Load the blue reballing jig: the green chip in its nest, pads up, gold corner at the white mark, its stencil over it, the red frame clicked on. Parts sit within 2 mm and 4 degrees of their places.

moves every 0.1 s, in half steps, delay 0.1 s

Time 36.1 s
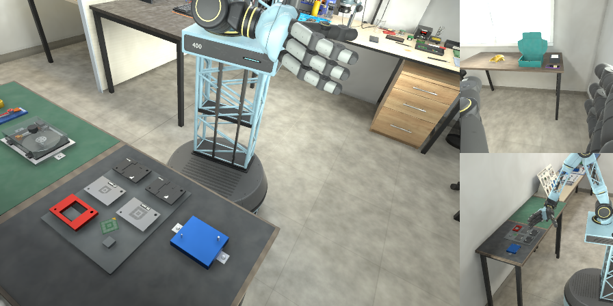C541 R563546382593507463463510408152t500408676i530590678m500590678r470590678e494441464

hold
Ri500503499r500503499
Ri500513494r500513494
Ri500520490r500520490
Ri500528483r500528483
Ri500522485r500522485
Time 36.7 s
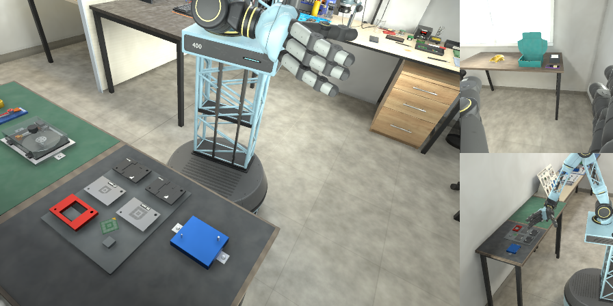C541 R563546382593507463463510408152t500408676i530610669m500590678r470610669e494441464

Ri500512491r500512491
Ri500506494r500506494
hold
hold
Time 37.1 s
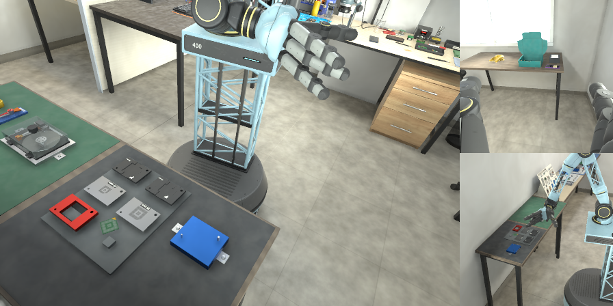C541 R563546382593507463463510408152t500407676i530621660m500590678r470621660e494441464

R494502501500504502500t500504500m500497500
R482506503501508504500t500507500m500493500
R474508504503514506500t500510500m500490500
R468510503503518508500t500510499m500490499
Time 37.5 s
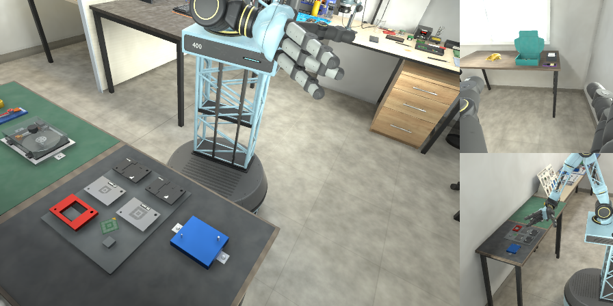C541 R560547382590510458457509410145t500414676i530619662m500583679r470619662e494439467

R468512503503518508500t500510499m500490499
R466514503503518508500t500508500m500490500
R464512501503520510500t500507500m500489500
R464512503505520509500t500506500m500494500
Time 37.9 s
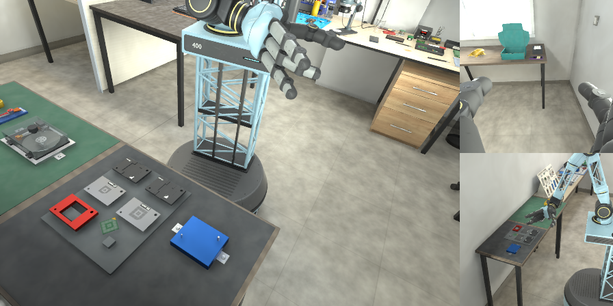C541 R552550382583516446444508417122t500425676i530619662m500570678r470619662e496437474

R472510504505516505500t500507500m500496500
Rt500501501i500505496m500492501r500505496
R498502498500502502500t500517502i500502498m500465499r500502498
Rt500499500i500505495m500500499r500505495
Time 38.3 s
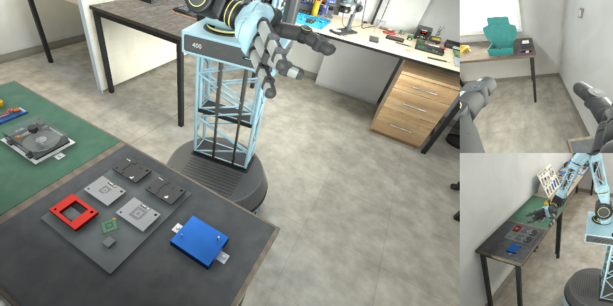C541 R549552383578519440438508422103t500430677i530620661m500557679r470620661e497436477

Rt500501498m500509499
Rt500502498i500505496m500513499r500505496
Rt500502499m500506500
Rt500500499i500505496m500504500r500505496e496496488
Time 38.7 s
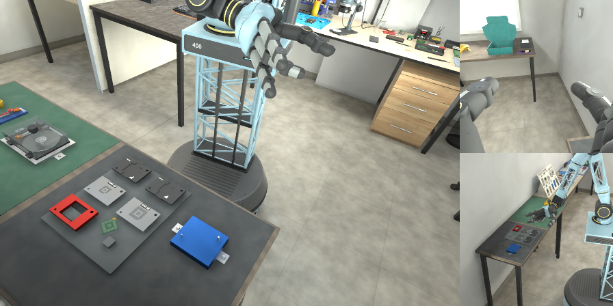C541 R549552383578519440438508422104t500434676i530621660m500562678r470621660e497436477

R500500500t500498500i500504496m500504500r500504496
Re493492479
Re490490473
Re490488469
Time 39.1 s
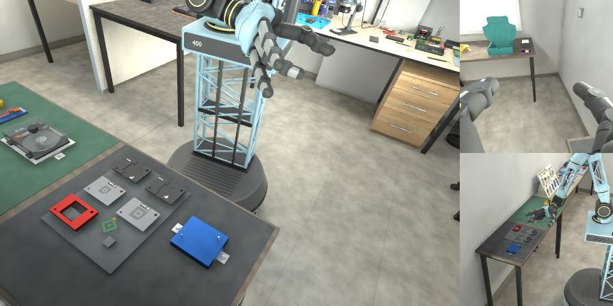C541 R549552383578519440438508422109t500433676i530624657m500565678r470624657e495434473

Re489488467
R500502502e487488465
R500502500e486486462
Re486486458
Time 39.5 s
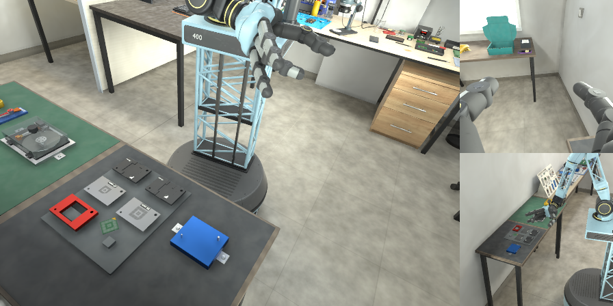C541 R549552383578519440438508422110t500432676i530625657m500565678r470625657e493431466

Re486486456
Re485486454
Re485486452
Re485488450
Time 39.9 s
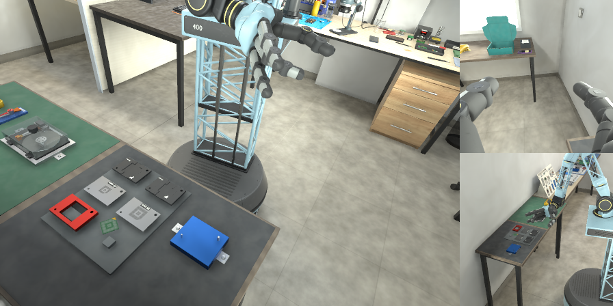C541 R549552383578519440438508422110t500432676i530625657m500565678r470625657e489428456

R500502500e485488450
Re485490452
Re485492454
Re486492456
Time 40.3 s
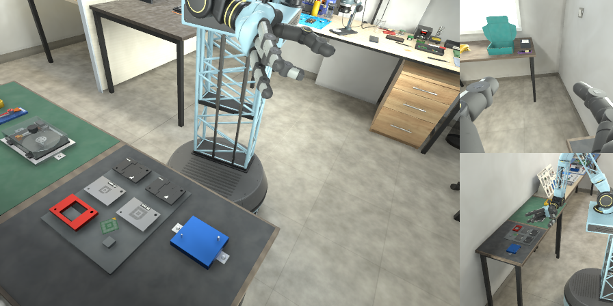C541 R549552382578519440438508422110t500432676i530625657m500565678r470625657e486426445

Re486492458
Re488494457
Re488496457
Re488496459
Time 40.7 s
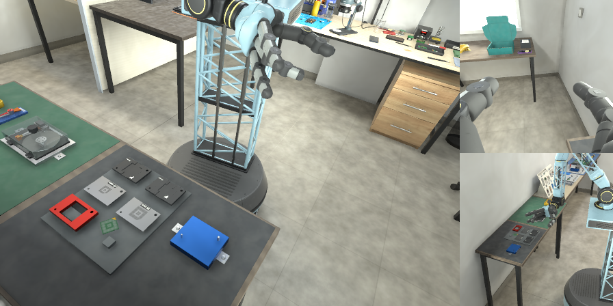C541 R549552382578519440438508422110t500432676i530625657m500565678r470625657e484425438

R500500502e488496461
Re490498461
Re491498463
Re491498465
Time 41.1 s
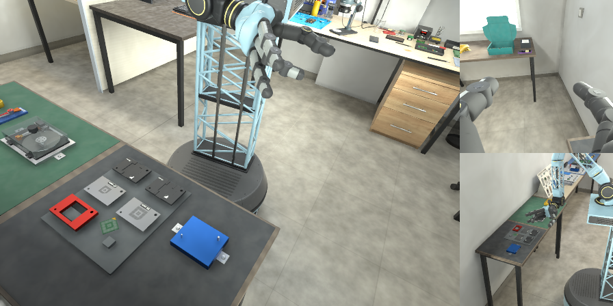C541 R549552383578519440438508422110t500432676i530625657m500565678r470625657e481424427

Re491500467
Re492500469
Re492500469
Re492500469
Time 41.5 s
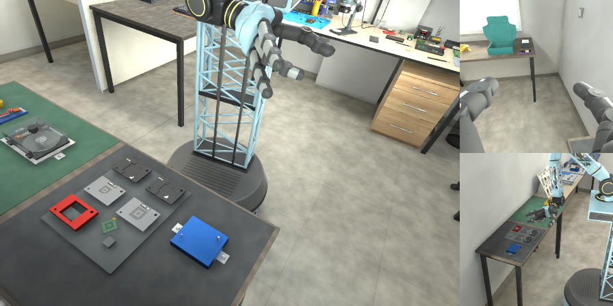C541 R549552383578519440438508422110t500432676i530625657m500565678r470625657e479424420

Re494500471
Re494500475
Re495500480
Re498498484
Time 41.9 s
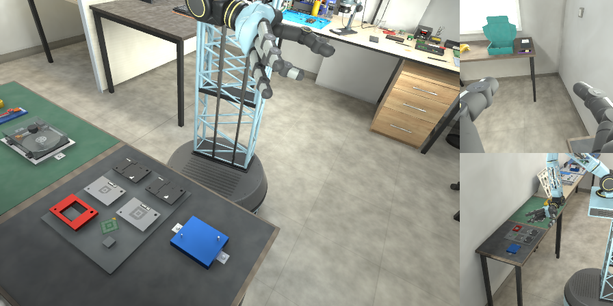C541 R549552383578519440438508422110t500432676i530625657m500565678r470625657e477425414

Re496498488
R500498500e497496492
Re501496494
hold
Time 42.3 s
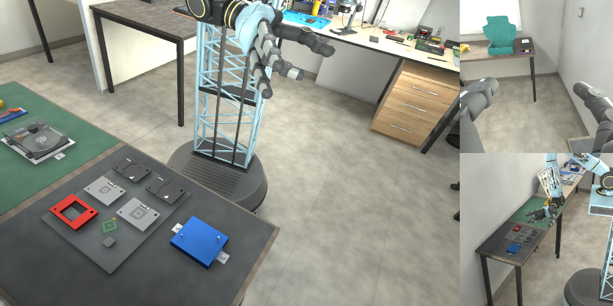C541 R549552382578519440438508422110t500432676i530625657m500565678r470625657e477425412

hold
hold
R482504503503508504500
R466510503505516507500
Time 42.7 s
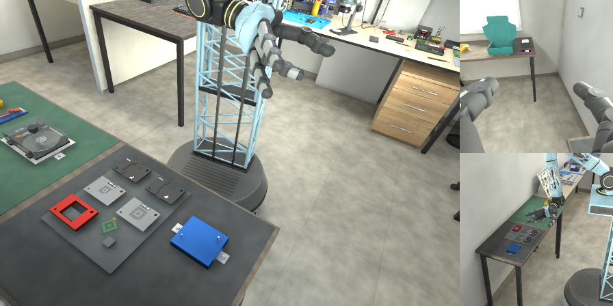C541 R548552382577519440438508422110t500432676i530625657m500565678r470625657e477425412

R460512504505520509500
R462514503505522509500
R464514501505522507500
R466514501507520507500
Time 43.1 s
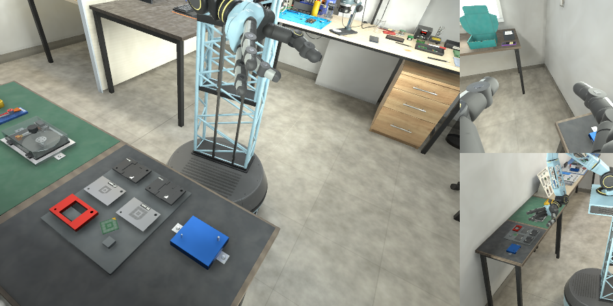C541 R539556383565527429425507435110t500432676i530625657m500565678r470625657e476424413

R476508501505514503500
hold
hold
hold
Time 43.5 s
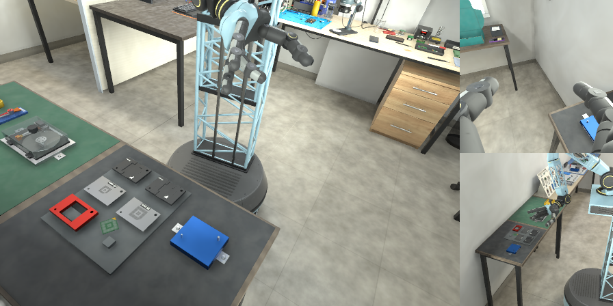C541 R536557383560530425421507439110t500432676i530625656m500565678r470625656e475424413

hold
R500500500
Re497500494
Re496502488
R500500500e496504484
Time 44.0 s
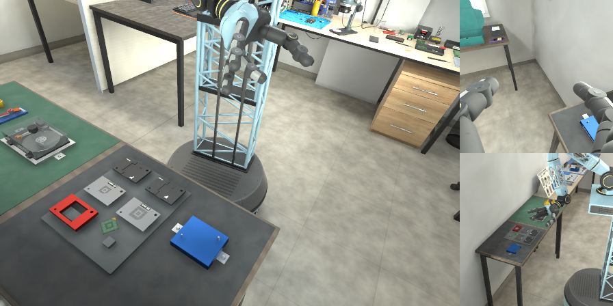C541 R536557383560530425421507439110t500432676i530625656m500565678r470625656e475424412

R500502500e495504482
Re495506480
Re495506480
Re495506479
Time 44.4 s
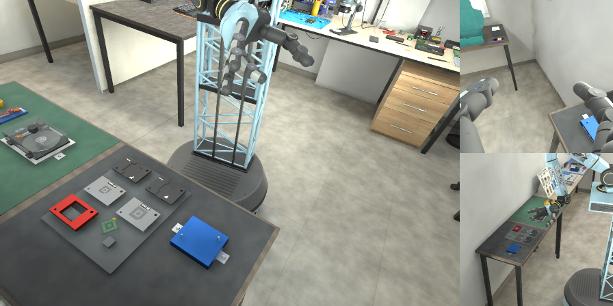C541 R536557383560530425421507439110t500432676i530625656m500565678r470625656e474426408

Re495506479
Re495506479
R500502502e495506479
Re495506480
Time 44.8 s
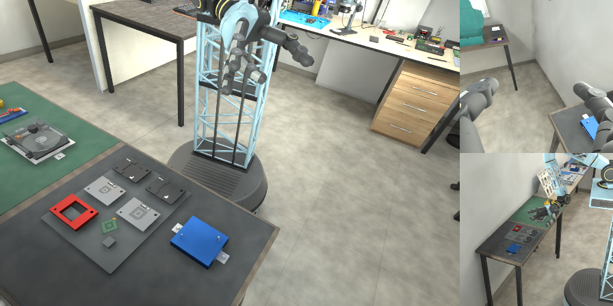C541 R536557383560530425421507439110t500432676i530625656m500565678r470625656e473427404

Re495504482
Re498504484
Re498502486
Re498502486
